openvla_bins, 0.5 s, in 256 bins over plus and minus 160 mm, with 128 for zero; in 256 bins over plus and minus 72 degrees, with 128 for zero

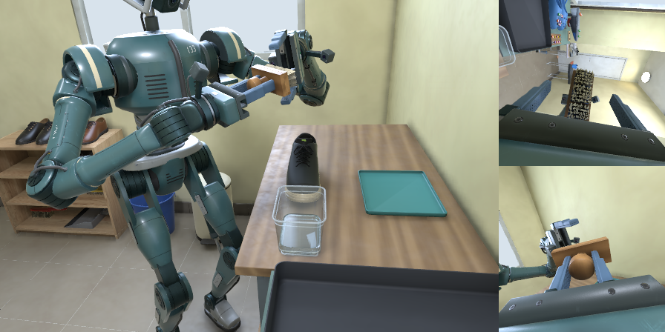R 26 -167 748, 81 -46 36, 54 38 -75, 37. L 66 -193 769, -27 56 -78, -24 -82 -51, 110. Base. Camera 517, -7 -91 -42

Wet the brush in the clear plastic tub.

128 128 128 128 128 128 0 138 119 138 128 128 128 255 128 128 128
